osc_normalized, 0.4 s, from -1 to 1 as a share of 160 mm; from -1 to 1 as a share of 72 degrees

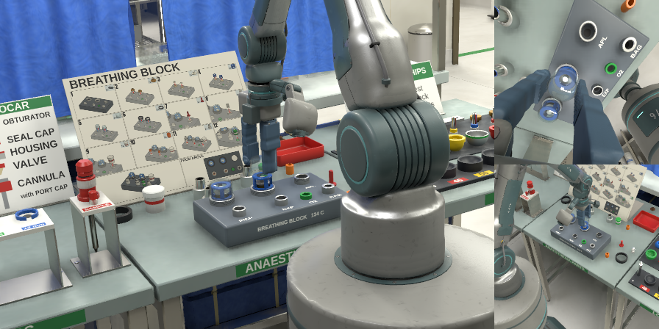R 506 10 110, 0 1 -100, -96 -28 0, 45. Base. Camera -941 559 673, 89 -31 -34, -35 -93 -6

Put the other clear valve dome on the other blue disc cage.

[-0.003, -0.004, -0.015, 0.000, 0.000, 0.000, 0.09, 0.000, 0.000, 0.000]
